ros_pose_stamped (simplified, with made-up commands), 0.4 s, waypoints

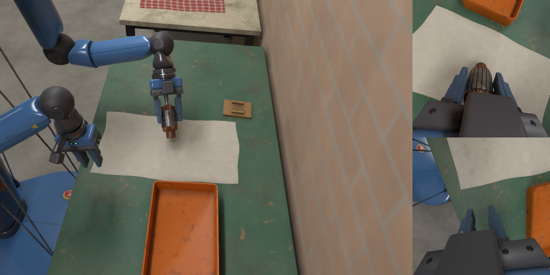R 347 -119 885, 20 7 -98, 98 4 20, 28. L 525 92 868, 21 -60 -77, -95 -32 0, 51. Camera 641 -739 1708, 0 68 -74, 99 9 8
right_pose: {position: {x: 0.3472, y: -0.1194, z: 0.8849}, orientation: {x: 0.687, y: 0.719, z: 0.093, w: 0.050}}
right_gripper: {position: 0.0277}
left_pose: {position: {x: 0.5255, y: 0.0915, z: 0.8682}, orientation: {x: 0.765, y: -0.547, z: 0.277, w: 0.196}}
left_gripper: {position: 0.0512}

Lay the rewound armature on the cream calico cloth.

right_pose: {position: {x: 0.3466, y: -0.1196, z: 0.8851}, orientation: {x: 0.687, y: 0.719, z: 0.093, w: 0.050}}
left_pose: {position: {x: 0.4808, y: 0.0611, z: 0.8587}, orientation: {x: 0.690, y: -0.639, z: 0.250, w: 0.228}}
left_gripper: {position: 0.0420}
